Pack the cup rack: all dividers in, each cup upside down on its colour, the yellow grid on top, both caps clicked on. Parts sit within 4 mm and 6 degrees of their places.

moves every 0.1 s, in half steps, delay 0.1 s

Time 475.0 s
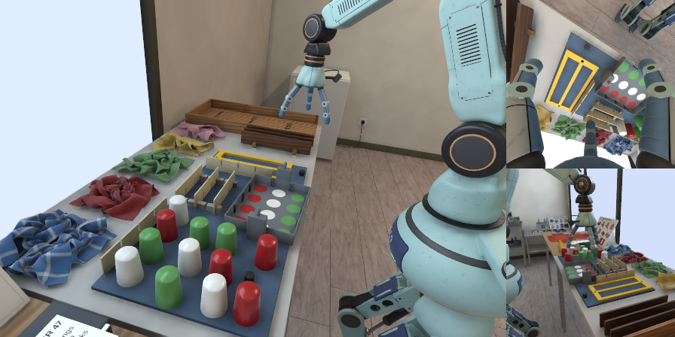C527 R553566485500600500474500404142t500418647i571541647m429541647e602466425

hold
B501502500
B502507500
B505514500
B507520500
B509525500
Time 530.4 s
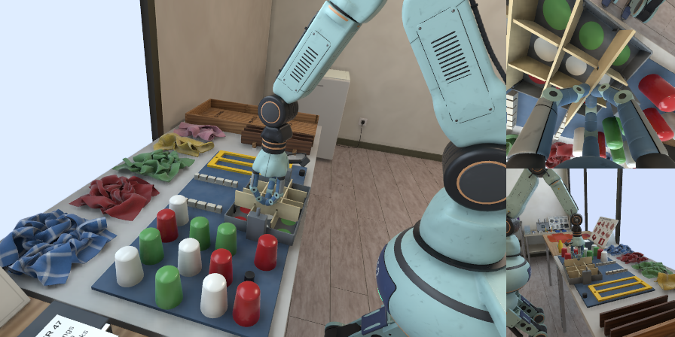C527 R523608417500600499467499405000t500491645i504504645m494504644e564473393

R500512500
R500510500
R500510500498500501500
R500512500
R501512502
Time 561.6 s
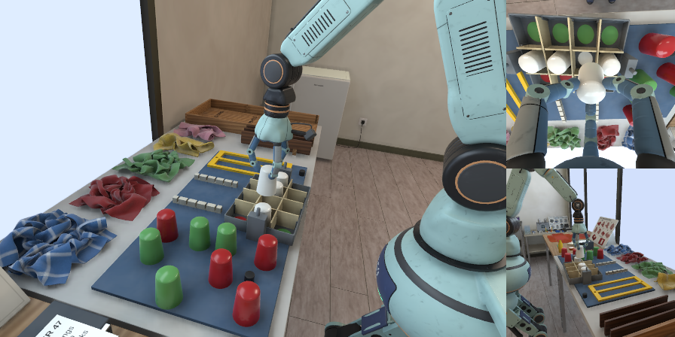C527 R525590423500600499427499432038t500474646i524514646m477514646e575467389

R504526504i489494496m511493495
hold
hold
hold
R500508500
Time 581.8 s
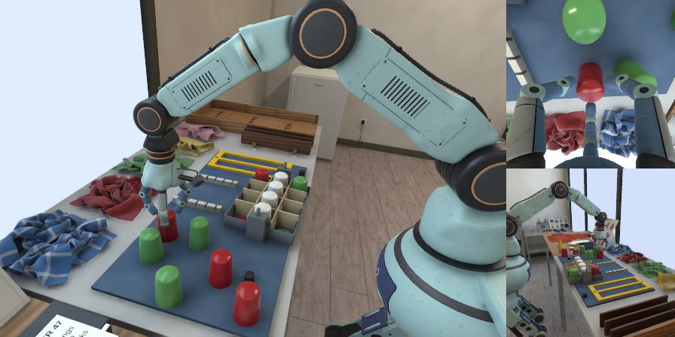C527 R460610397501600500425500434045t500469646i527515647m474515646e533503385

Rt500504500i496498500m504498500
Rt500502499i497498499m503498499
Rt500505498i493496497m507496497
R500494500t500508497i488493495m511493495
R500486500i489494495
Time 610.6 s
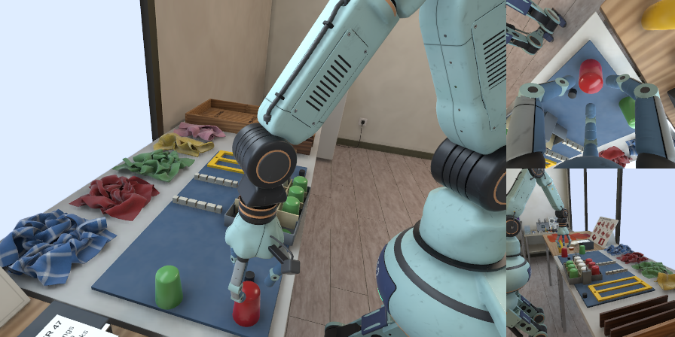C527 R513604345500600500400500493053t500466647i530517647m470518647e561472363

R498528501
R500530500t500505500i495497500m505497500
R500520500
R500512500t500505500i495497500m505497500
Rt500505500i496498500m505497500
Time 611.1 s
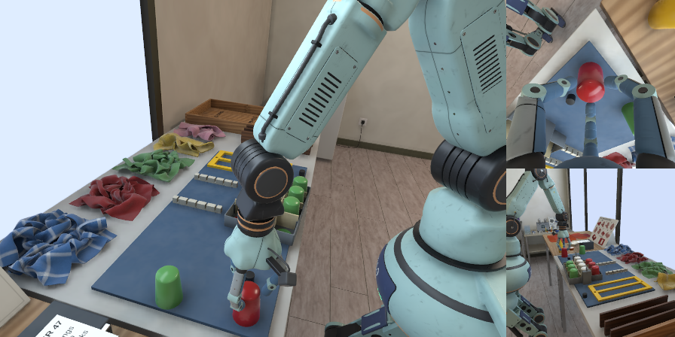C527 R512610345501600500400501494044t500470647i526515647m474515647e557475361

Rt500503499i495497498m505497498
Rt500506498i491495496m509495496
Rt500509496i487493494m512493494
R500494500i488494495m511494495
R500486500i489494496
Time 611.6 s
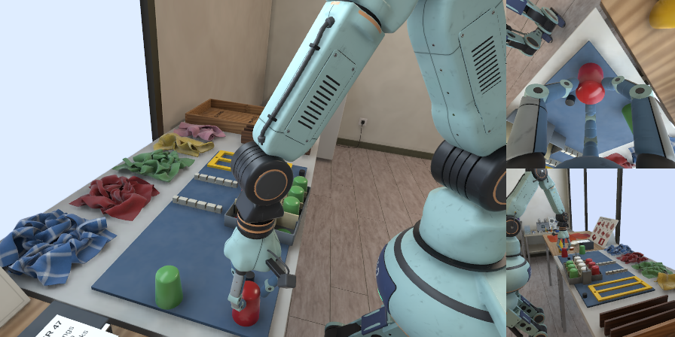C527 R512610345500600500400500494038t500473646i523513646m477514646e557475362

R501470502
R501452506
R500428518500498500500
R496412533500494500500
R494416555500492500500
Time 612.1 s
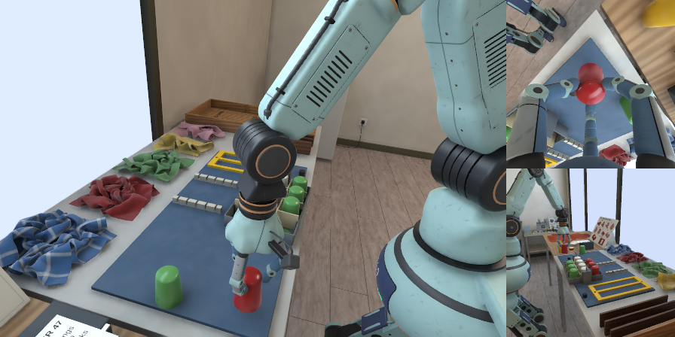C527 R512597348500600500400500493038t500473646i523513646m477514646e568468366

R493432575500490500500
R491452589500488500500
R492468600502486499500
R490484606502484499500
R489496608502484499500
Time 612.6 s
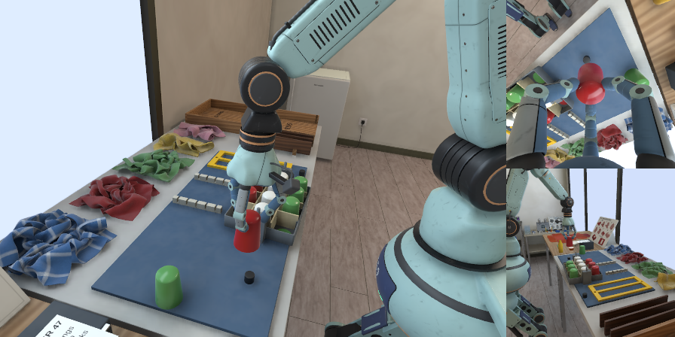C527 R510582371500600499402500481038t500473646i523513646m477514646e576464374

R490502610502484499500
R489504608502484499500
R491512607502486499500
R489520604503486501500
R490536597503486501500
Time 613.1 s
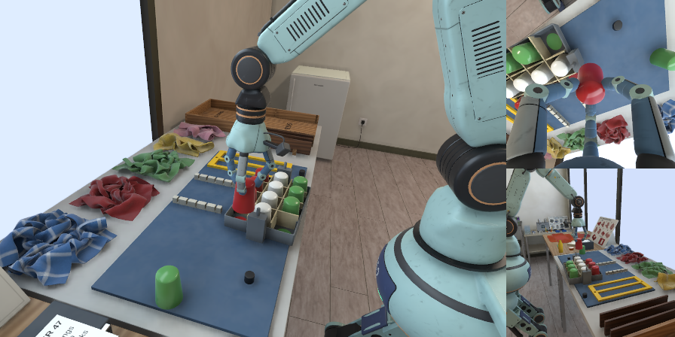C527 R507584401501600499406500467038t500473646i523513646m477514646e571468383

R493548580502488499500
R495550549
R496540520503498501500
R499522503
hold
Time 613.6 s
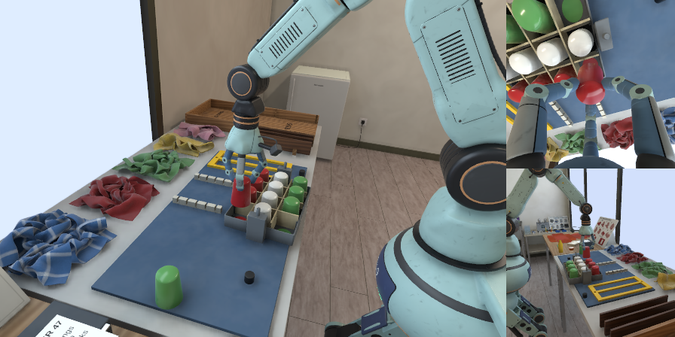C527 R506594415501600500408500460038t500473646i523513646m477514646e563473389

hold
hold
R502508499
R502520499m510493496
R500538500
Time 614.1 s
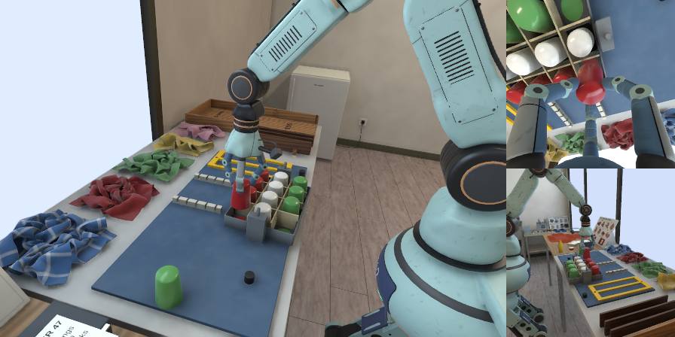C527 R506596415500600500408500460038t500473646i523513646m477514646e562474389

R500550500
R500548500
R500540500
R502530499
R500518500t500506498i491495497m508495497
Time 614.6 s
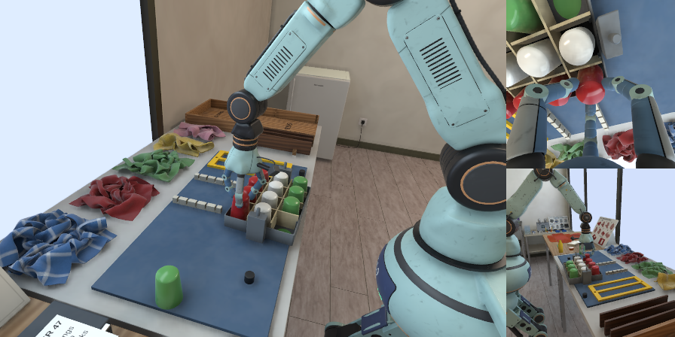C527 R506608415501600500408501460038t500473646i523513646m476513646e556479392

Rt500502499i497498499m503498499
Rt500499500i501501500m499501500
Rt500497500i503502500m497502500
Rt500495500i504502500m496502500
Rt500496500i503502500
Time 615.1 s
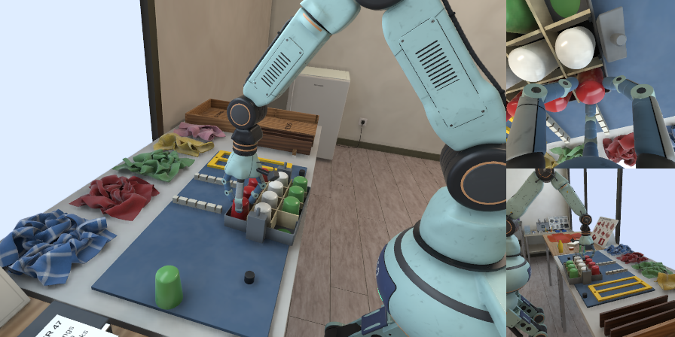C527 R506609415500600500408500460045t500469646i526515646m474515646e555480392

Rt500498500i503502500m497501500
R500498500t500499500m498501500
R500488500i502501500
R499478498
R494468487498502501500
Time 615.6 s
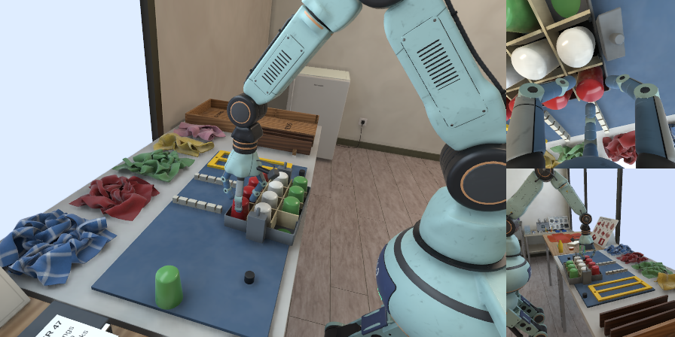C527 R506607415500600500408500460051t500467646i529517647m471517646e557478392

R486462471498506501500t500499501
R473466446500510500500
R461474426500514500500
R456484415500518500500
R454492411500518500500
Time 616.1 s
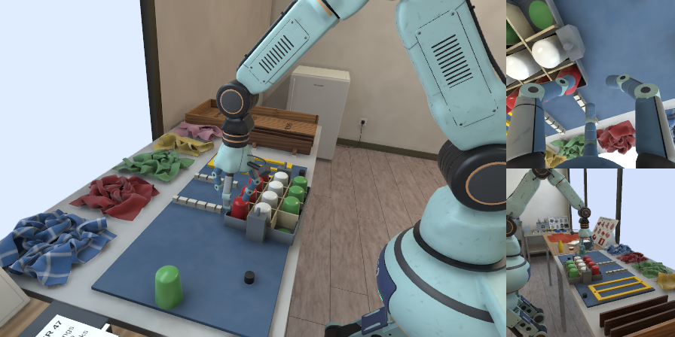C527 R498599399500600500404500471052t500466647i530517647m470517646e558476384

R453496409499518498500
R454498411498518501500
R454500411498518501500
R454502411498518501500
R453504409498518501500
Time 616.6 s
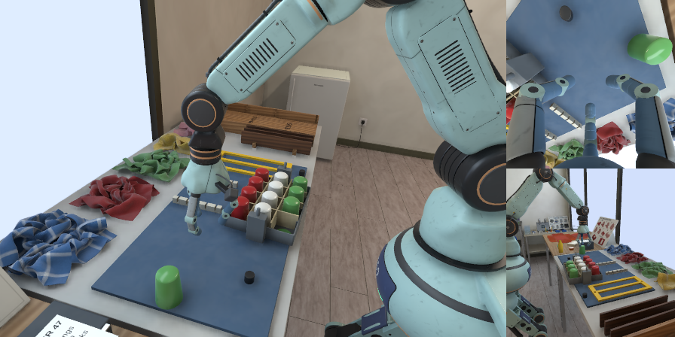C527 R485598374501600500401501488052t500466647i530517647m470517646e551480374

R454504411500516500500
R458510416500516500500
R462516423498516501500
R472520447498510501500
R484520472498506501500
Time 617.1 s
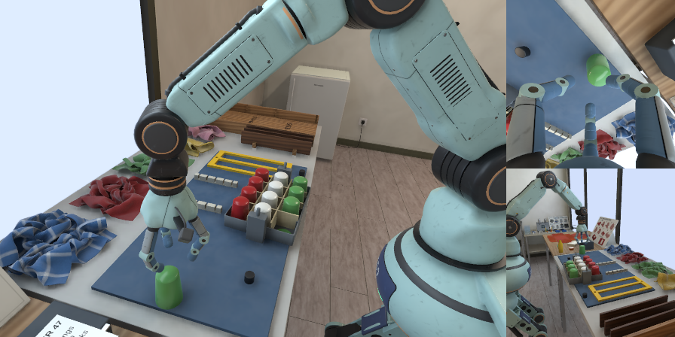C527 R474602353501600500400501502052t500466647i530517647m470517646e543488364

R495512489
hold
hold
hold
hold
R500510500
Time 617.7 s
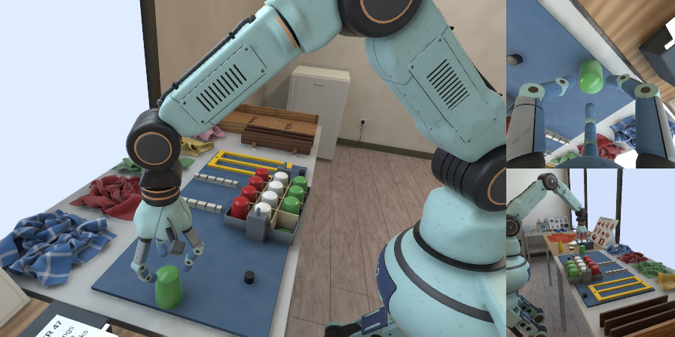C527 R473603352501600500400501503052t500466647i530517647m470517646e542489364

R498522501
R498528501
R500528500t500506500i496498500m504498500
R500522500
R500512500t500506500i496498500m504498500
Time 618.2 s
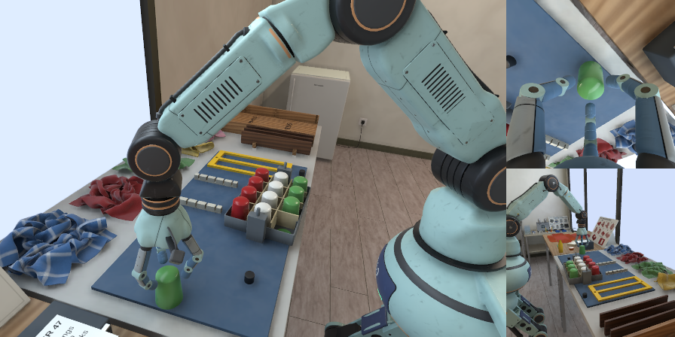C527 R473609352501600500400501503048t500469647i528516647m472516646e539492364

Rt500504500i496498500m504498500
Rt500502500i499499500m501500500
Rt500504498i495497498m505497498
Rt500508497i490494496m509494496
R500496500t500509496i488493495m511493495
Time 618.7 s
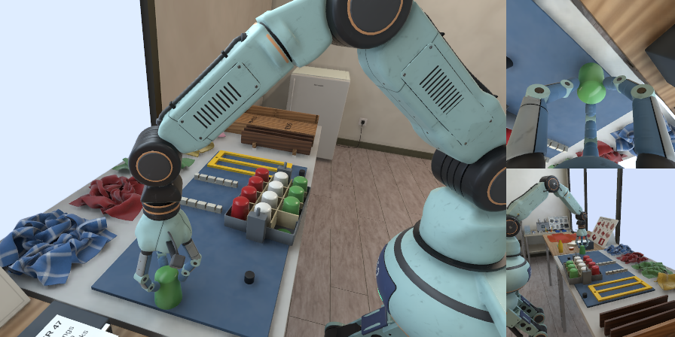C527 R473610352501600500400501503040t500473646i525514646m475514646e539493364

R500486500
R501468502t500508497m511494496
R504450503i490494496
R512428510
R523410520
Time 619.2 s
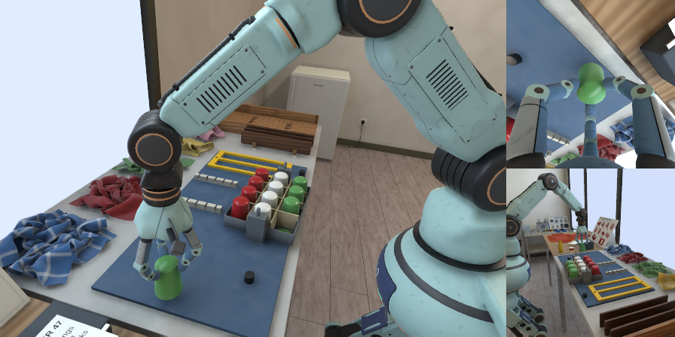C527 R474599353500600500400500503039t500474646i524514646m475514646e544486365

R542412535
R558424549
R570446559
R578466566502502499500
R581484569
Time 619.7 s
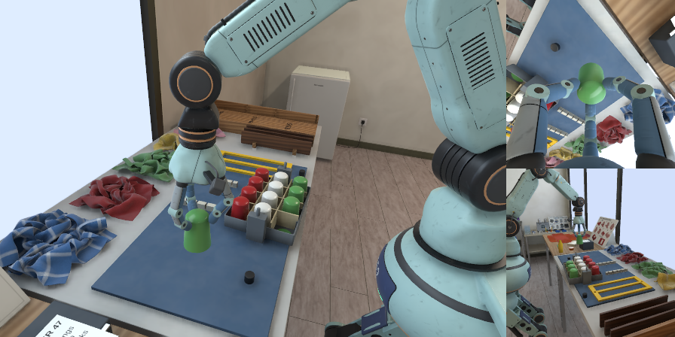C527 R491582367500600500400500504039t500474646i524514646m475514646e563471371

R582494571
R582498571
R584500570
R585502572
R584504570
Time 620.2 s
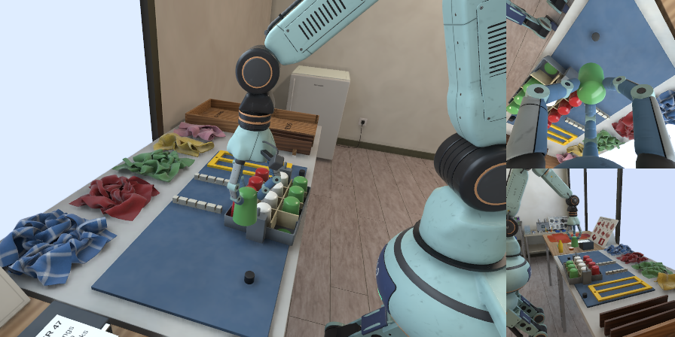C527 R514581386500600499400500504039t500474646i524514646m476514646e580463376

R581512569
R580522567
R570538561
R556552550
R533552531
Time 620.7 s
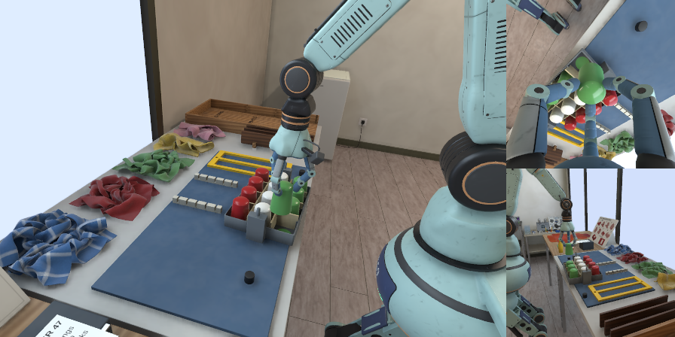C527 R534589403500600499400500504039t500474646i524514646m476514646e585461379

R513538513
R504520503
hold
hold
hold
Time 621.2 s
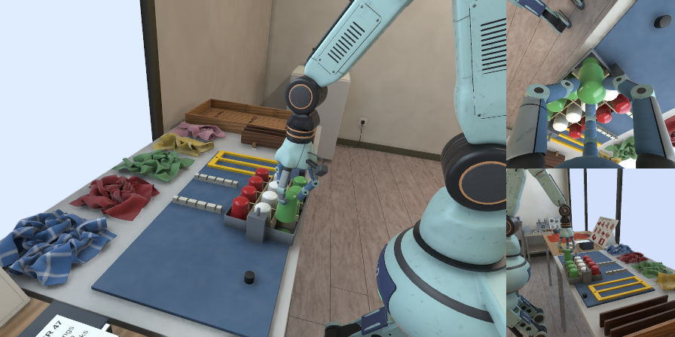C527 R536595405500600500400500504039t500474646i524514646m476514646e582463381

R500508500
R502520499
R502536499
R500548500
R500550500m511495496
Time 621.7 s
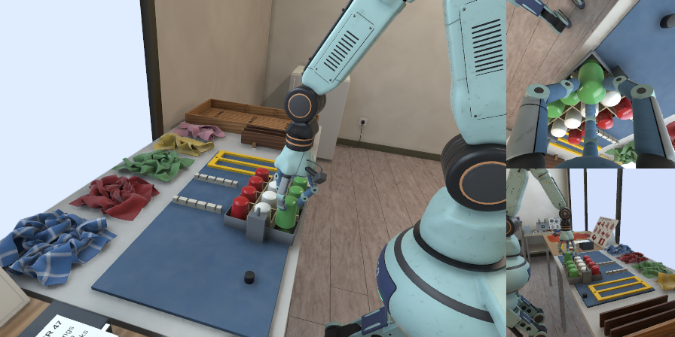C527 R536602405500600500400500504039t500474646i524514646m476514646e576466384

R500542500
R500528500
R500518500t500506498i492495497m508496497
R502508499t500502499i497498499m503499499
Rt500499500i501501500m499500500
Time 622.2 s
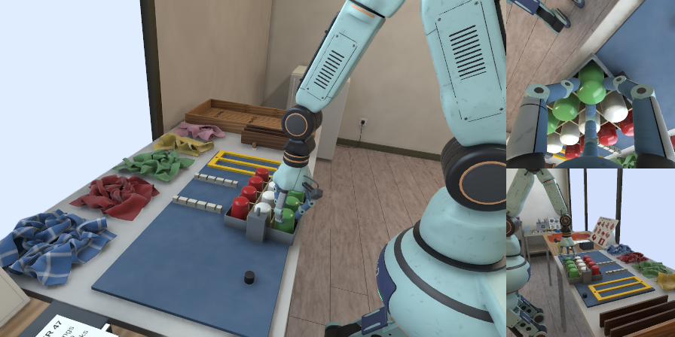C527 R536609405500600500400500504040t500473646i524514646m475514646e570469387

Rt500497500i503502500m497501500
Rt500495500i504502500m496502500
hold
Rt500496500m499501500
Rm499501500
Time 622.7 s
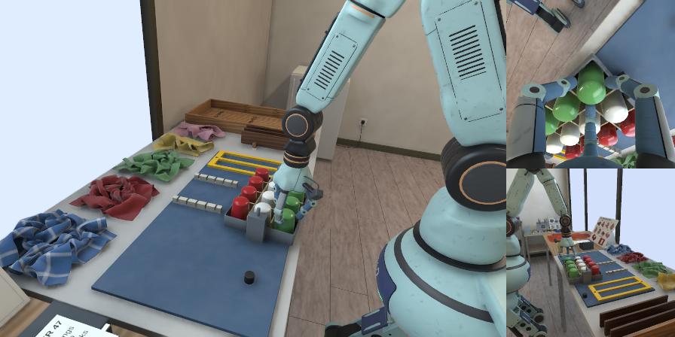C527 R536609405500600500400500504050t500467646i529517646m471516646e570469387

Ri501500500
R498492501
R498482501
R500474500t500499500
R502470499m500500501
R500474500
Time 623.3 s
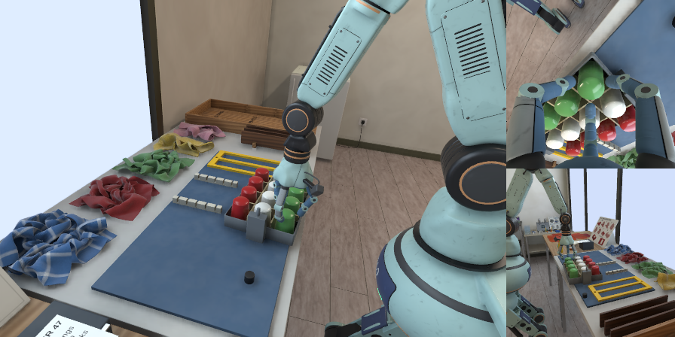C527 R536605405500600500400500504052t500466646i529517646m471517646e574466385

R500484500
R500492500
hold
hold
hold
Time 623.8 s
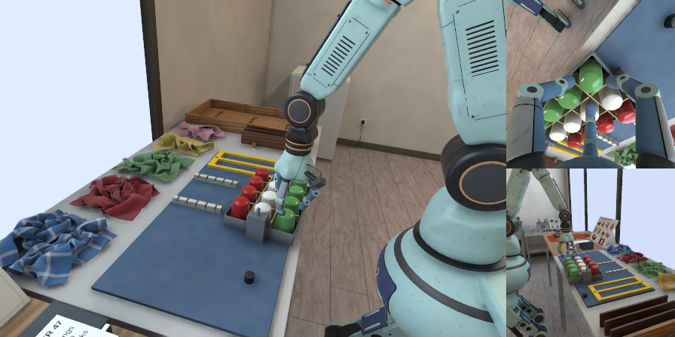C527 R536602405500600500400500504052t500466646i529517646m470517647e576465384

Rt500498501i503502501m498502500
Rt500486504i512507504m488507503
Rt500471504i527516504m473516503
Rt500464501i534520500m466520500
Rt500470497i529517496m471517496
Rt500481496
Rt500489497
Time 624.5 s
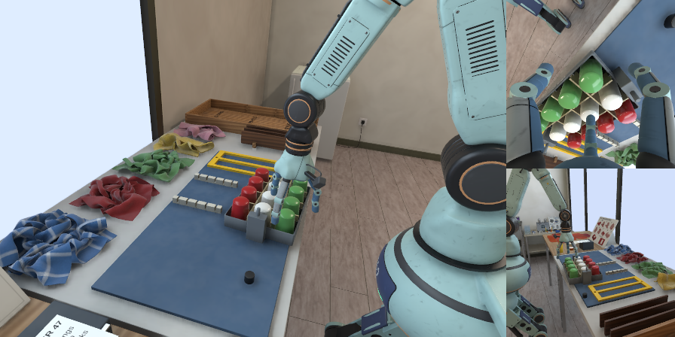C527 R536602405500600500400500504137t500424648i567539648m434539648e576465384

Rm497501499
Rt500499500
Rt500501500
R497498508500496500500t500514500i490494500m511494500
R495496521500492500500t500513500
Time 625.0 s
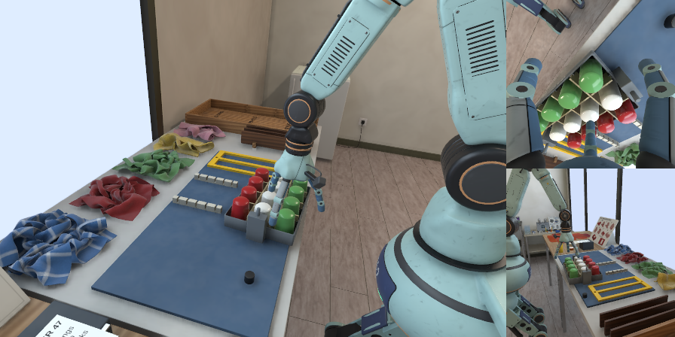C527 R536602405500600500400500504142t500418647i570541647m429540646e576465384

R491494540500484500500t500510500i491495500m510494500
R485494563500474500500t500506500i491495500m510494500
R480496577500468500500t500505500i491494500m510494500
R480498581500466500500t500505500i491495500m510494500
R479500584500466500500t500506500i491495500m510494500
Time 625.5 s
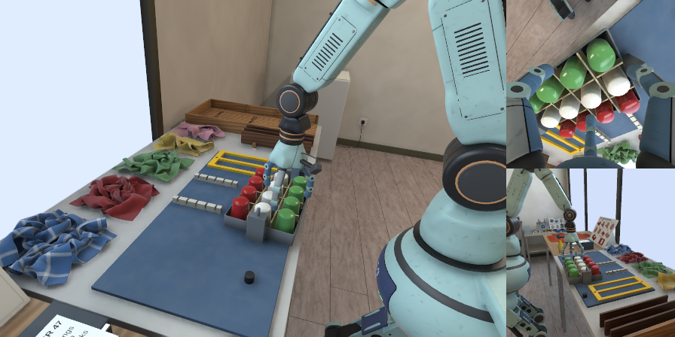C527 R532600420500600499402500482109t500435647i553531647m448530647e573468391

R478500582502466499500t500507500i490495500m510494500
R480500581502466499500t500508499i490495499m510494499
R480500581501468502500t500509499i490494498m510494494
R479500584501468502500t500509500i490494494m510494491
R479500584502466499500t500509500i490494490m512494488
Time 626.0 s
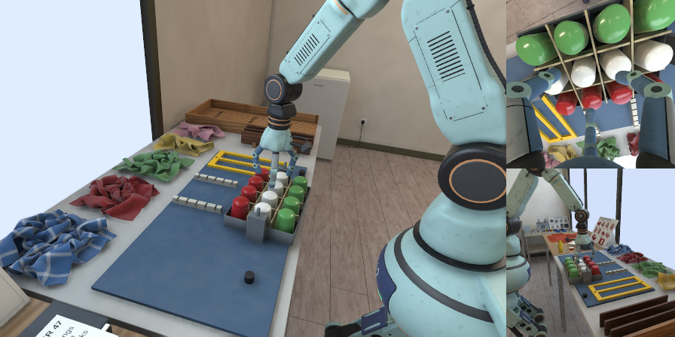C527 R526600443500600499412499452077t500447646i539523645m464520643e567475403

R480500581502466499500t500511496i489493488m510494491
R480500581501466502500t500512492i490494492m509495495
R481500583501466502500t500512489i492495496m502499498
R481500583503466501500t500513490i497498499m503498500
R478502582502466499500t500510494i497498500m502499500
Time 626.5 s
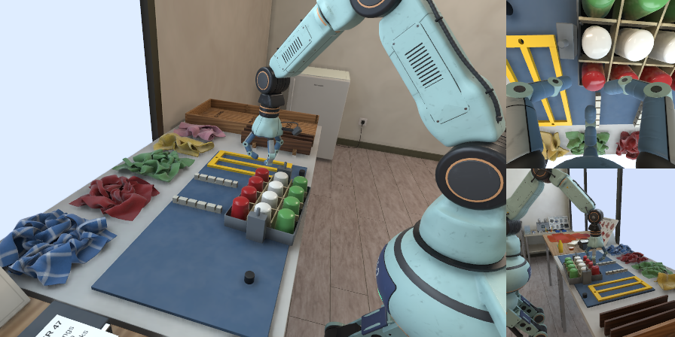C527 R521600466500600499433499426043t500466637i523513633m476514632e563485415

R478502582500468500500t500507497
R480500581501468502500t500500501i498499499m501499499
R480500581503466501500t500495503i495498498m505497498
R482500576503468501500t500498500i500500499m501500500
R483502569501474502500t500504498i501501500
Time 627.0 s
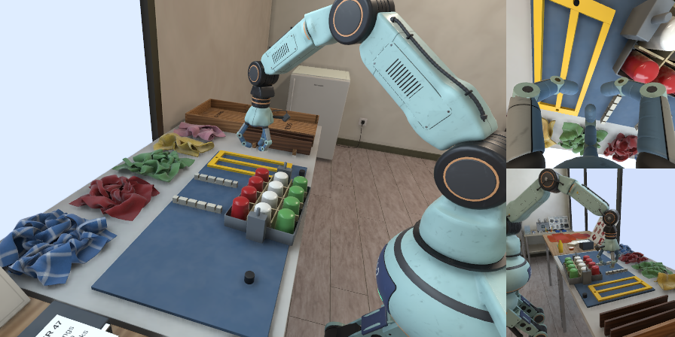C527 R515600488501600499460499408034t500470635i520511632m480511632e560500428

R486516552500480500500i502501501m498501501
R492542533500486500500
R495566518503492501500
R497582508
R499578503
